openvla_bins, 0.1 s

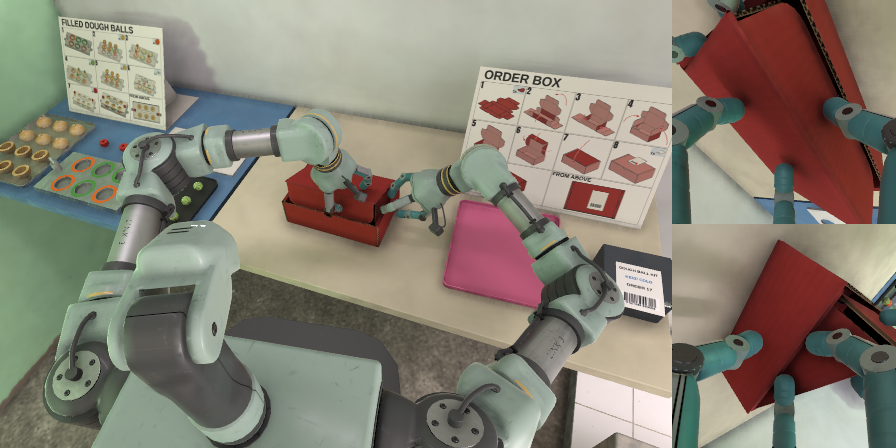R 132 -43 966, -60 27 76, -70 -63 -33, 39, tips 0 -28 146, 24 15 146, -23 14 146. L 19 -77 949, 23 31 92, -33 92 -23, 69, tips 0 43 147, 37 -22 146, -37 -21 146. Base. Camera 1593, -8 -65 -76

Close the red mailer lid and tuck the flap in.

128 128 128 128 128 128 68 128 128 128 128 127 128 127 128 128 128 129 128 126 127 129 123 128 128 128 128 128 128 128 128 128 128 128 128
